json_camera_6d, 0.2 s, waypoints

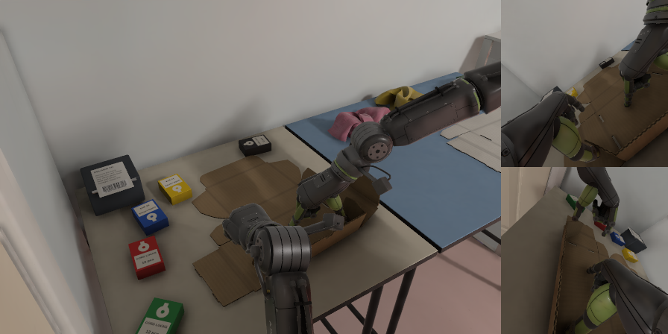R 140 129 843, 3 80 60, -99 12 -12, 74, tips 15 -15 121, 15 106 124, 6 44 74, -10 40 66, -21 39 60. L 6 144 747, -4 58 81, 42 75 -51, 50, tips 14 -2 124, 15 -90 125, 6 -44 74, -10 -40 66, -21 -39 60. Base. Camera 616, -3 -81 -59
{"right": {"position": [0.140, 0.129, 0.843], "rotation": [0.168, 0.586, -0.793, -0.985, 0.122, -0.119], "gripper": 0.074, "thumb": [0.015, -0.015, 0.121], "index": [0.015, 0.106, 0.124], "middle": [0.006, 0.044, 0.074], "ring": [-0.010, 0.040, 0.066], "little": [-0.021, 0.039, 0.060]}, "left": {"position": [0.006, 0.144, 0.747], "rotation": [0.908, -0.316, 0.274, 0.416, 0.751, -0.513], "gripper": 0.050, "thumb": [0.014, -0.002, 0.124], "index": [0.015, -0.090, 0.125], "middle": [0.006, -0.044, 0.074], "ring": [-0.010, -0.040, 0.066], "little": [-0.021, -0.039, 0.060]}, "base": [0.000, 0.000, 0.000]}

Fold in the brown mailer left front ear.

{"right": {"position": [0.143, 0.142, 0.853], "rotation": [0.174, 0.581, -0.795, -0.985, 0.120, -0.127], "gripper": 0.059, "thumb": [0.013, -0.008, 0.123], "index": [0.016, 0.107, 0.123], "middle": [0.006, 0.044, 0.073], "ring": [-0.010, 0.041, 0.065], "little": [-0.021, 0.039, 0.060]}, "left": {"position": [0.020, 0.129, 0.766], "rotation": [0.891, -0.367, 0.268, 0.454, 0.715, -0.532], "gripper": 0.048, "thumb": [0.015, -0.004, 0.125], "index": [0.015, -0.090, 0.125], "middle": [0.006, -0.044, 0.075], "ring": [-0.010, -0.040, 0.066], "little": [-0.021, -0.039, 0.060]}, "base": [0.000, 0.000, 0.000]}
